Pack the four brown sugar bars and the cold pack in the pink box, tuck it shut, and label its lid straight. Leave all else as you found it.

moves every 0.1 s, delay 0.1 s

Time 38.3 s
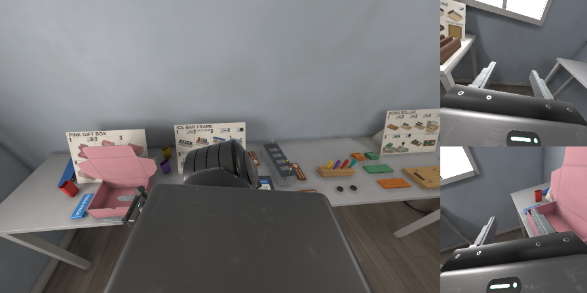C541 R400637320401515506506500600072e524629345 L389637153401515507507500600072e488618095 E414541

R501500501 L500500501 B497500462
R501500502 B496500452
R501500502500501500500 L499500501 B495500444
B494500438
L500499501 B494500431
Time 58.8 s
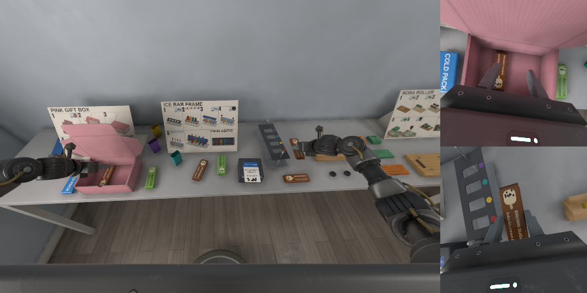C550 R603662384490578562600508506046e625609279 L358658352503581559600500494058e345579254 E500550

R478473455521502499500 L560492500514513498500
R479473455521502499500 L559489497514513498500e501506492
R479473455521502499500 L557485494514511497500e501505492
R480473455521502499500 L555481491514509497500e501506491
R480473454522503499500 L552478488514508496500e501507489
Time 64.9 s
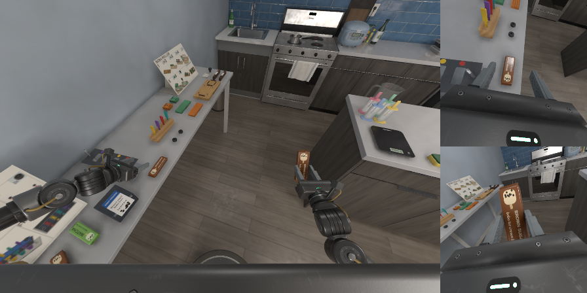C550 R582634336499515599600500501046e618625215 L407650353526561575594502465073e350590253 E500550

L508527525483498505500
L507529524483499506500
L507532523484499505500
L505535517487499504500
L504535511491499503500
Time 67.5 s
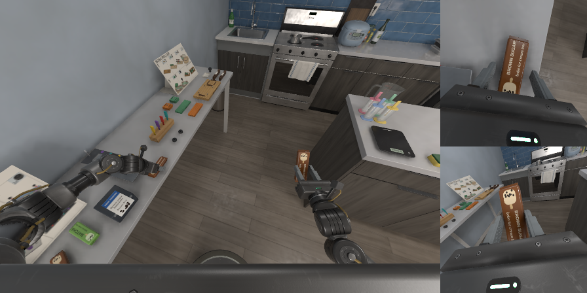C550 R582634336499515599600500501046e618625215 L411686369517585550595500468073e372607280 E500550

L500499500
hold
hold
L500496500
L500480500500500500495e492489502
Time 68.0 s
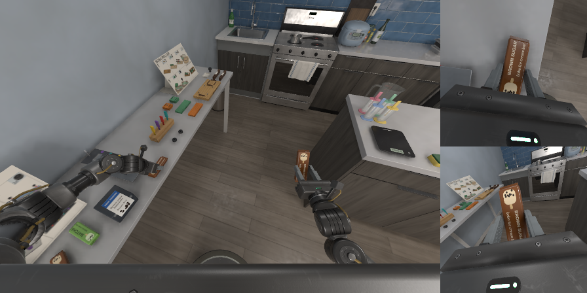C550 R582634336499515599600500501046e618625215 L411686369517585550595500468046e372607280 E500550

L501461500
L506450499503501500500
L515452498507502499500
L525464497513502498500
L532474495517502497500
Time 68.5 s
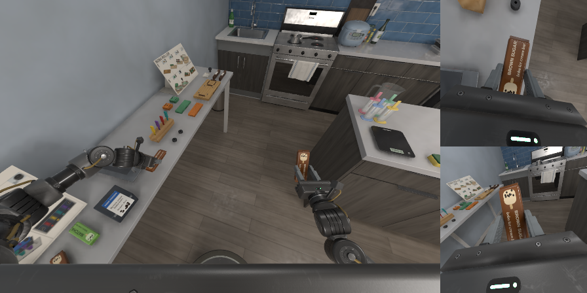C550 R582634336499515599600500501046e618625215 L415668368518582554594502467046e367601280 E500550

L535479490519501496500
L532475485520499496500
L525469478519495495500
L518465471517492494500e494512465
L509464466514489493500
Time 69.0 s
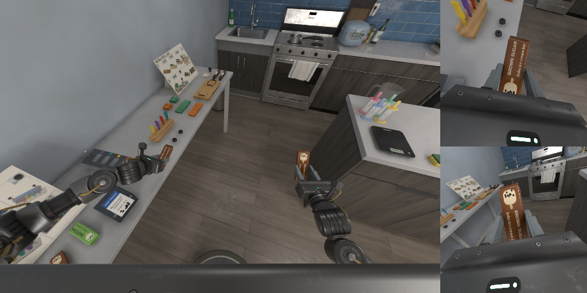C550 R582634336499515599600500501046e618625215 L429655362520561577595506470046e365607267 E500550

L502468467511489494500
L498479477506492496500
L498490490503496498500
hold
hold
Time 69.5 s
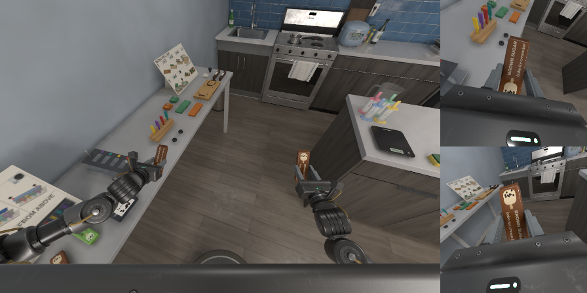C550 R582634336499515599600500501046e618625215 L430644351514550586598502483046e363611255 E500550

hold
L500500500 B498500499
B494500499
B486500500
B478500500
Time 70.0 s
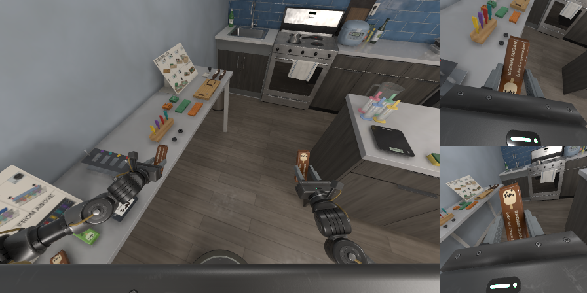C550 R582634336499515599600500501046e618625215 L430644351514550585599501483046e364611254 E500550

B471500500
B464500500
B457500500
B451500499
B446500499
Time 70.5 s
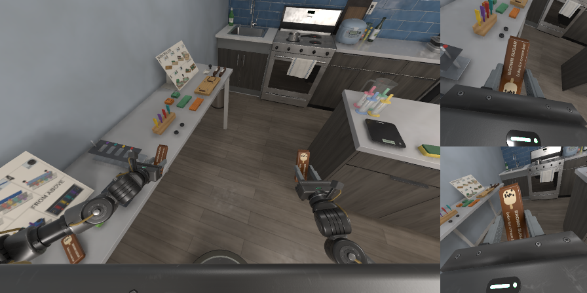C550 R582634336499515599600500501046e618625217 L430644351514550585598501483046e364611256 E500550

B441500500
B436500500
B432500500
B430500500
B427500500
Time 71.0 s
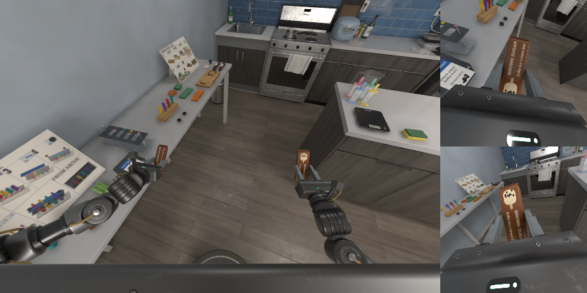C550 R582634336499515599600500501046e618625219 L430644351514550586598502483046e364611258 E500550

B425500499
B425500499
B425500500
B426500500
B427500500
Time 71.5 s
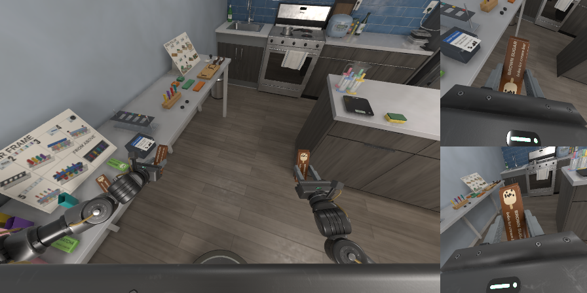C550 R582634336499515599600500501046e618625219 L430644351514550586598502483046e364611258 E500550

B429500500
B433500500
B437500500
B441500499
B446500499
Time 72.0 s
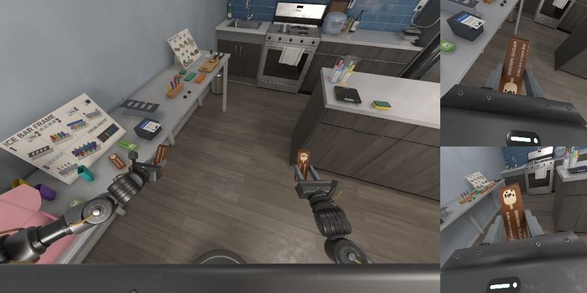C550 R582634336499515599600500501046e618625219 L430644351514550586598502483046e364611258 E500550

B451500500
B458500500
B465500500
B472500500
B479500500
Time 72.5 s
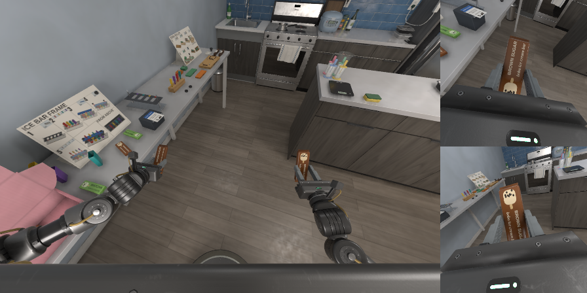C550 R582634336499515599600500501046e618625217 L430644352514550586598502483046e364611257 E500550

B486500500
hold
B500500504
B504500512
B507500522
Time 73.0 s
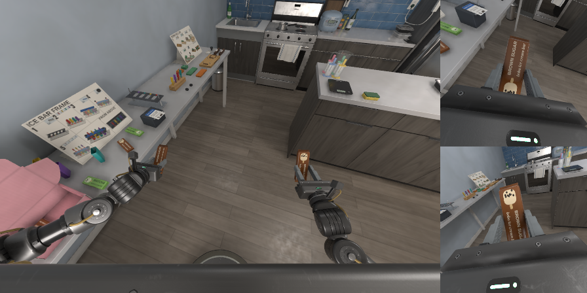C550 R582634336499515599600500501046e618625215 L430644351514550586599502483046e364611255 E500550

R499500501 B510500531
L499500499 B513501539
B515501547
R499500501 L499500500 B517501555
B519501561
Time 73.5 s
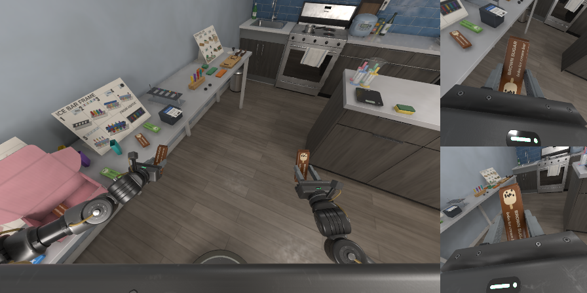C550 R582634336499515599600500501046e618625212 L430644351514550586598502483046e364611256 E500550

R499500501 L499500500 B522502567
B524502573
B525502577
L499500500 B525502580
R499499500 L499500499500499500500 B526502582
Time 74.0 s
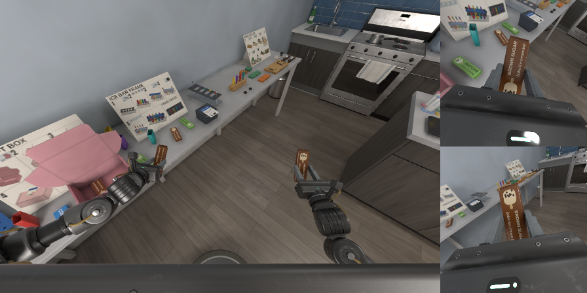C550 R582634336499515599600500501046e617625210 L430644351514550586598502483046e364611256 E500550

B527502584
B528503586
L499500501 B527503585
B527502582
B526502578
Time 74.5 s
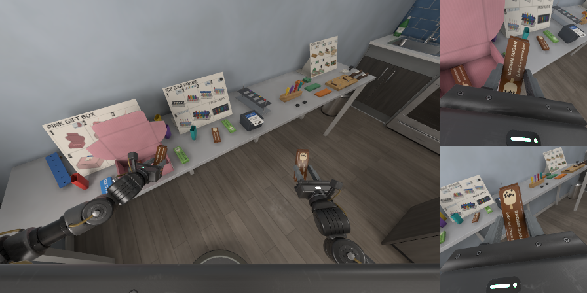C550 R582634336499515599600500501046e617625210 L430644351513550586599502484046e365612256 E500550

B525502577
B523502574
L500499499 B521502567
B519502561
B517502554
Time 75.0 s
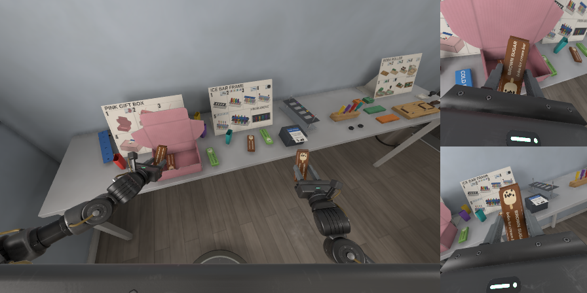C550 R582634336499515599600500501046e617626211 L430644351514550586599502484046e364611255 E500550

B515501547
R501500499 L501499500 B513501538
R501500498 B510501532
B507501523
B504501513
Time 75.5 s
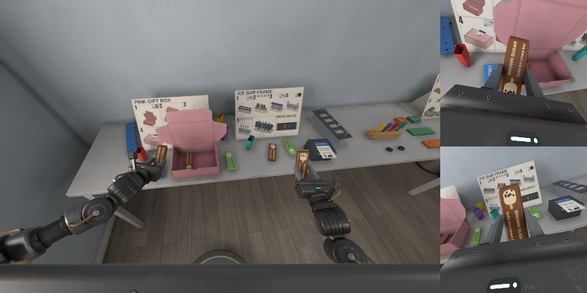C550 R582634336499515599600500501046e618625214 L430644351514550586599502484046e364612254 E500550

R501499498 L501499499500501500500
hold
hold
hold
hold
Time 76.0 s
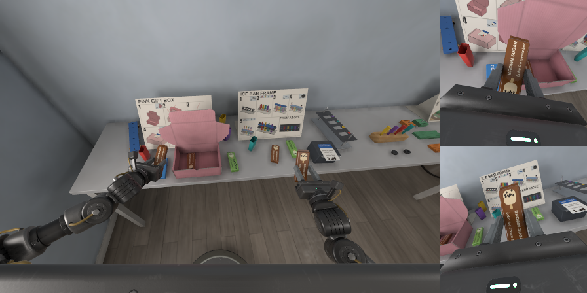C550 R582634336499515599600500501046e618625215 L430644351514550585598502483046e363611254 E500550

L518506509495497500500 B500500500
L536512518489494500500
L551515525485492500500
L554515527484492501500
L554516527484492501500
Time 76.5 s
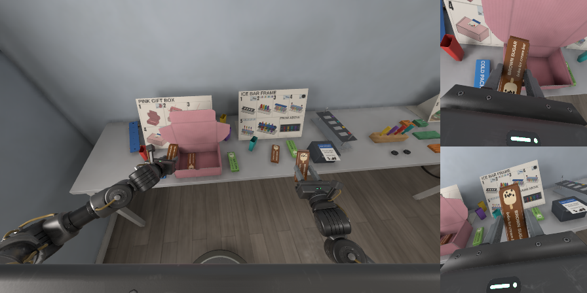C550 R582634336499515599600500501046e618625215 L444649358508561578600500490046e375619265 E500550

L553516525484491500500
L553516524484491500500
L552515523485492500500
L551514522486493500500
L545512520487494500500
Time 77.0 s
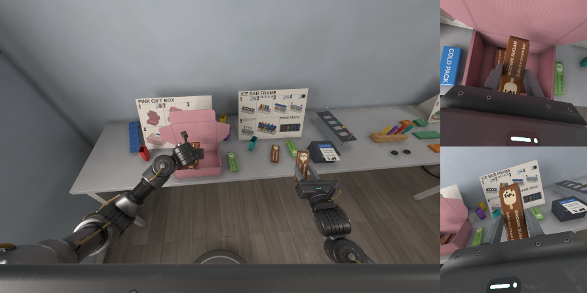C550 R582634336499515599600500501046e618625215 L469657371498580560600499504046e414631282 E500550

L528507512492496500500
hold
L500500499
hold
hold
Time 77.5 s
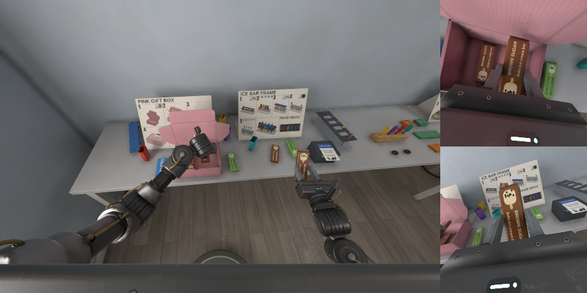C550 R582634336499515599600500501046e618625215 L478659375495585552600500509046e430628290 E500550

hold
L500513502
L499525502
L498533502500499500500
L499532502
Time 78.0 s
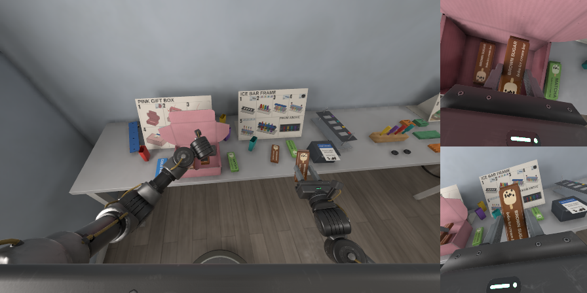C550 R582634336499515599600500501046e617625215 L478665375495585552600500509046e429628290 E500550

L499533503
L500532503
L500532502
L500530501500500500512
L499520501
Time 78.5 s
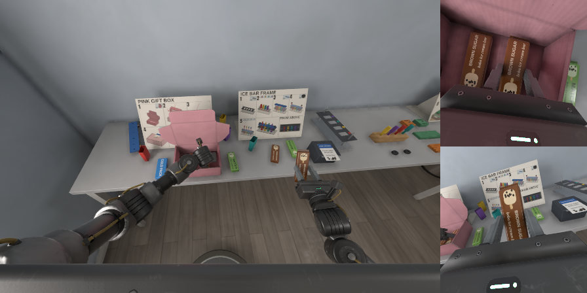C550 R582634336499515599600500501046e618625215 L478681377494585552599500510046e428627291 E500550

hold
hold
L500496499
L500478498
L500458497
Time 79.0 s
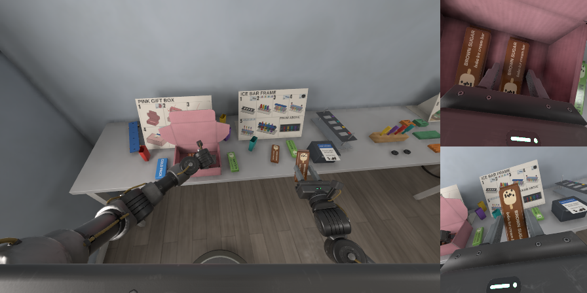C550 R582634336499515599600500501046e618625215 L478684377494585552599500510058e428627292 E500550

L500442497
L496441496500500500525
L481450495
L463464493500499500500
L447482491
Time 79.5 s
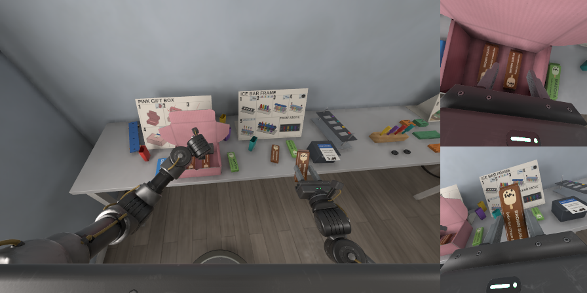C550 R582634336499515599600500501046e617625215 L474659375495585552600500510067e428628289 E500550

L439496490
L436508490
L437513491
L440515491500499501500
L440515491e487508478
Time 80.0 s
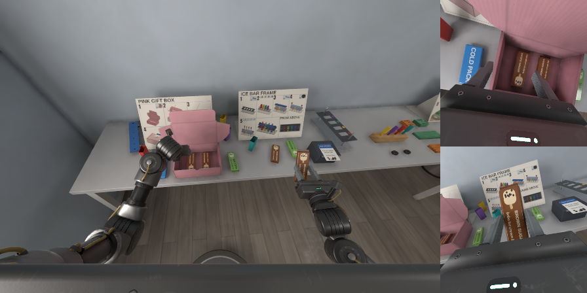C550 R582634336499515599600500501046e618625215 L446659370495585552599499511083e423636275 E500550

L439516491e488506481
L441518491500499500500e488504483
L453527492
L468533495
L483526497
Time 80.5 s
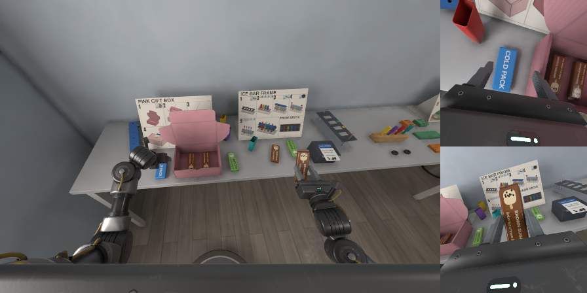C550 R582634336499515599600500501046e618625215 L420669366494585552599499512083e417639266 E500550

hold
hold
L501499500
hold
Re506497504
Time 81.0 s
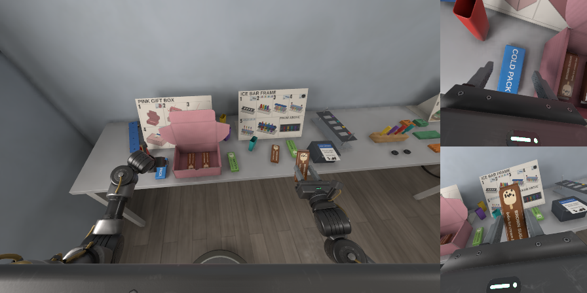C550 R582634336499515599600500501046e618625215 L417674366494585552599500512083e410638263 E500550

Re515492512
Re522487520
Re524486524
Re522486525
Re520486525
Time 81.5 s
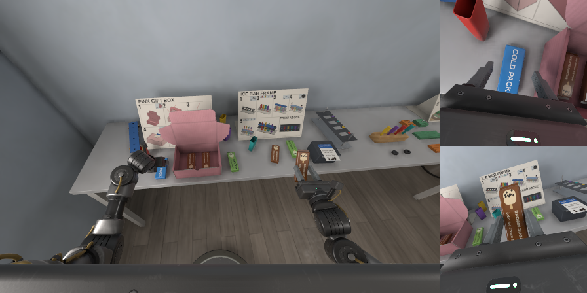C550 R582634336499515599600500501046e625621221 L417674366494585552599500512083e410638263 E500550

R499499500e518486526
R497503502499500501500e512491525
R487518510494501503500e495507524
R475533518489502505500e477523523
R466542524485503506500e465531525
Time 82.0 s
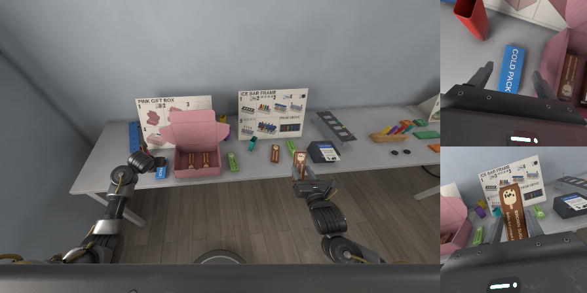C550 R579638339500519598600503500046e631617233 L417674366494585552599500512083e410638263 E500550

R462543525484503507500e462529527
R458540525484502507500e462526530
R454537523484500506500
R451531522485499506500
R448526521485498505500
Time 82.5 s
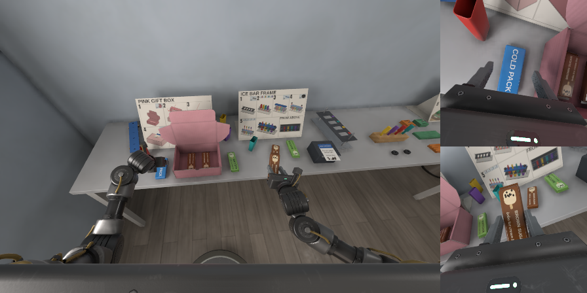C550 R560657350500543590599512495046e613631246 L417674366494585552599500512083e411638263 E500550

R444521520486498505500
R442517518486497504500e459509534
R441512516487496503500
R441507515487495502500
R440502513488494501500
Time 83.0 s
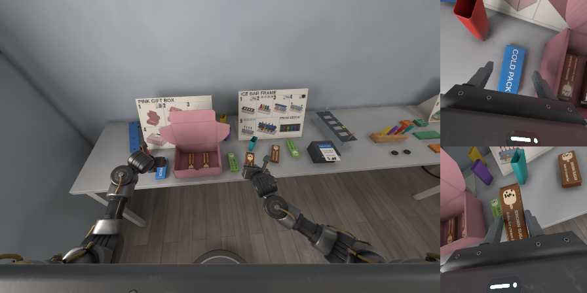C550 R533667359493562578598517495046e593637262 L417674366494585552599500512083e411638263 E500550

R439497511488494500500
R438493509489494499500
R438490507489494499500e448493528
R440486505490493497500e452489528
R442482504490493496500e450486528
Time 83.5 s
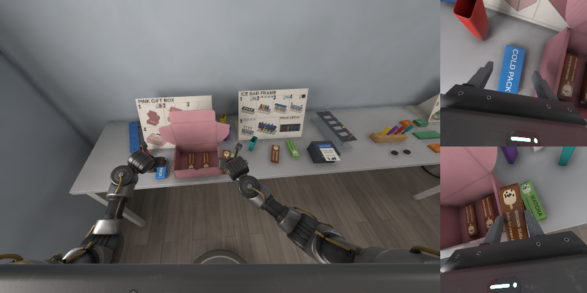C550 R504665364487576564599516501046e568637275 L417674366494585552599500512083e411638263 E500550

R443480505491493496500e447482525
R447482510492493496500
R460490522495495496500
R474499530497497498500
R488502524
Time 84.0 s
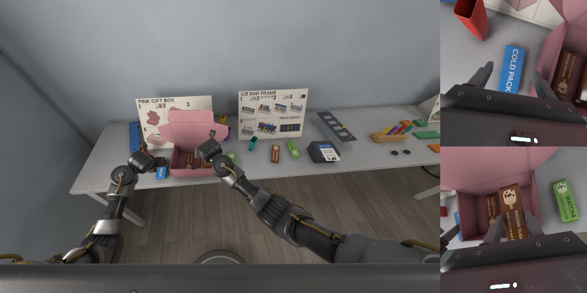C550 R480658370487584552599510510046e544628288 L417674366494585552599500512083e411638263 E500550

R497501511
R502500502500500500500
hold
hold
hold
